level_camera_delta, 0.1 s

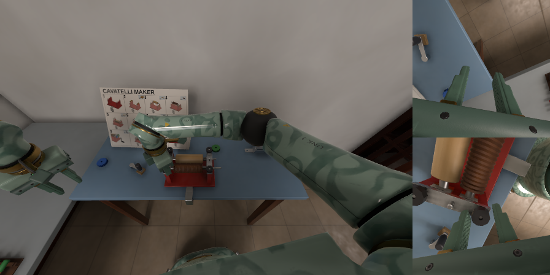R -153 467 263, 2 100 0, 56 -1 -83, 34. L -406 394 168, 1 100 1, -66 1 -75, 36. Base. Camera 591, 0 74 67, 100 0 0

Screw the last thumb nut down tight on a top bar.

R500501500500501500466 L500500500 B500500500
